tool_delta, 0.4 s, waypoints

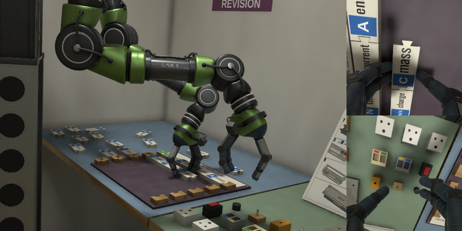R 190 315 964, -1 100 0, -83 -1 56, 52, tips 0 -35 146, 12 34 147, -12 34 147. L 64 431 1270, 0 100 0, -82 0 -58, 39, tips 0 28 145, 12 -28 147, -12 -28 147. Base. Camera 449, 1 20 98, 100 -7 0

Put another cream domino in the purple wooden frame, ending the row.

R500500500500500500501t500500500i500500500m500501500 L499501495500500500502t500501500i500498500m500499500 B500500500
